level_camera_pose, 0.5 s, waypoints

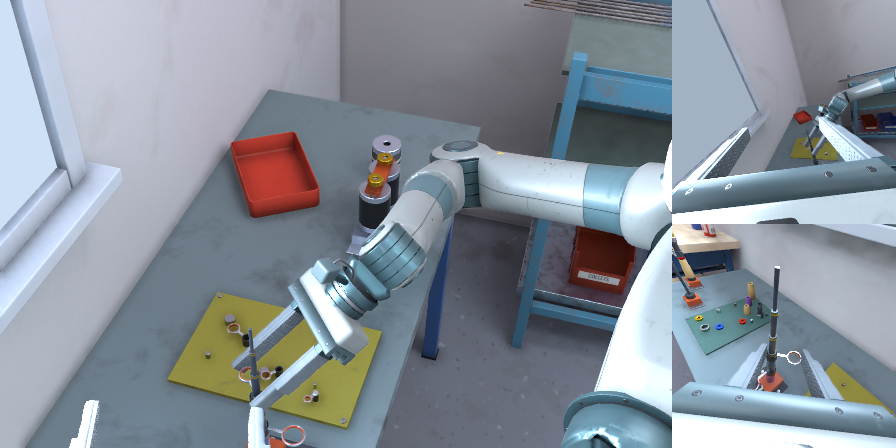R -114 932 708, -73 61 -33, -41 0 91, 62. L -139 617 425, -10 17 98, 98 17 7, 128. Base. Camera 1097, 0 67 74, 100 0 0
R472733427427561467459500591062 L465654356490517598598517507128 B500500500

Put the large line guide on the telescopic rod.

R472739427428561467458500591077
